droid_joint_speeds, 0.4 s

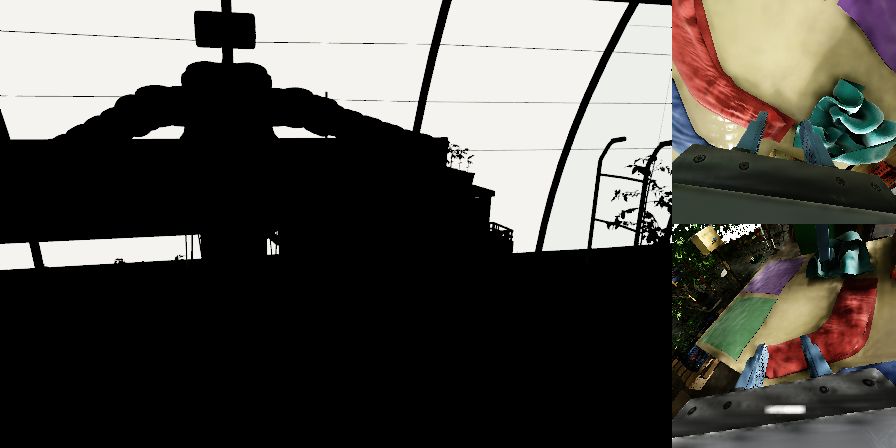R joints 76 23 -115 128 -6 -67 -74, 562 157 922, 67 58 -47, 57 -80 -18, 46. L joints 72 41 -82 95 75 -87 -17, 816 186 922, 0 0 -100, 95 32 0, 46. Torso joints 755. Base. Camera 1862 -8 1282, -95 22 -23, 22 98 1

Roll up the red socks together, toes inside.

[0.00, -0.20, -0.16, -0.21, -0.30, 0.27, -0.18, 0.58, -0.02, -0.20, -0.06, -0.17, -0.04, 0.06, -0.42, 0.58, 0.001, 0.000, 0.000, 0.000]
